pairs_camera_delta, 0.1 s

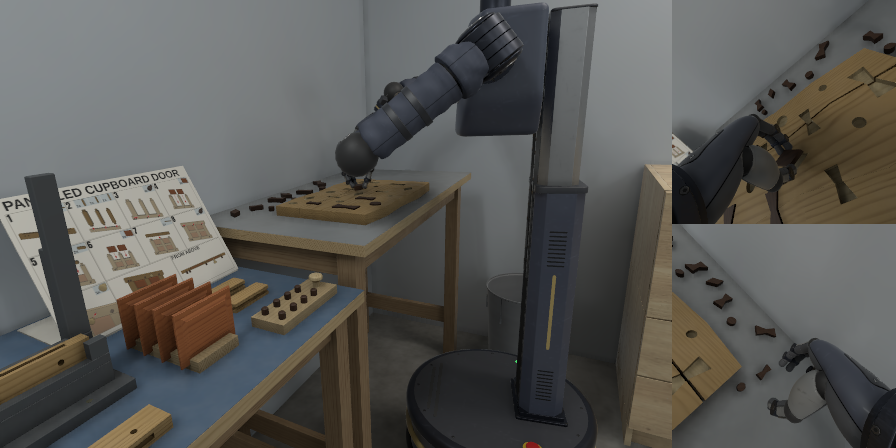R 114 -284 1582, 5 96 27, -95 -3 30, 50, tips 15 14 124, 23 80 125, 6 79 125, -10 40 66, -21 39 60. L 71 -123 1288, 1 95 30, 87 14 -47, 20, tips 15 -28 124, 23 -63 125, 7 -64 125, -10 -42 56, -22 -42 51. Base. Camera 1133, -5 -96 -27

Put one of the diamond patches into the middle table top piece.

R: position x=+0 y=+0 z=+0 thumb thumb_x=+0 thumb_y=+1 thumb_z=+0 index index_x=+0 index_y=+0 index_z=+0 middle middle_x=+0 middle_y=+0 middle_z=+0 ring ring_x=+0 ring_y=+0 ring_z=+1 little little_x=+0 little_y=+0 little_z=+0 | L: position x=+0 y=+3 z=+1 rotation rx=-0.1 ry=+0.2 rz=+0.1 grip=-15 thumb thumb_x=+0 thumb_y=-8 thumb_z=-2 index index_x=+0 index_y=+3 index_z=-1 middle middle_x=+0 middle_y=+5 middle_z=-1 ring ring_x=+0 ring_y=+0 ring_z=+0 little little_x=+1 little_y=+0 little_z=+0 | base forward=+0 left=+0 turn_left=+0.0
